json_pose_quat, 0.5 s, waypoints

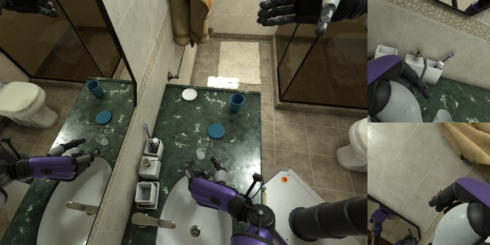R 669 -4 539, -12 99 0, 99 12 -3, 168, tips 26 -18 216, 37 182 218, 7 183 219, -22 184 213, -49 181 180. L 568 429 94, 71 -42 -56, -51 -86 0, 45, tips 26 -32 218, 27 -132 219, 11 -76 130, -17 -70 116, -38 -68 105. Camera 347 611 950, 44 -23 -87, -57 -82 -7
{"right": {"position": [0.669, -0.004, 0.539], "rotation": [0.536, -0.477, -0.524, -0.459], "gripper": 0.168, "thumb": [0.026, -0.018, 0.216], "index": [0.037, 0.182, 0.218], "middle": [0.007, 0.183, 0.219], "ring": [-0.022, 0.184, 0.213], "little": [-0.049, 0.181, 0.180]}, "left": {"position": [0.568, 0.429, 0.094], "rotation": [0.124, 0.853, -0.234, 0.450], "gripper": 0.045, "thumb": [0.026, -0.032, 0.218], "index": [0.027, -0.132, 0.219], "middle": [0.011, -0.076, 0.130], "ring": [-0.017, -0.070, 0.116], "little": [-0.038, -0.068, 0.105]}}

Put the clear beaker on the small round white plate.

{"right": {"position": [0.669, -0.005, 0.538]}, "left": {"position": [0.607, 0.405, 0.055], "rotation": [0.121, 0.856, -0.238, 0.443], "gripper": 0.034, "thumb": [0.027, -0.044, 0.218], "index": [0.027, -0.126, 0.219], "ring": [-0.017, -0.070, 0.115], "little": [-0.037, -0.068, 0.105]}}
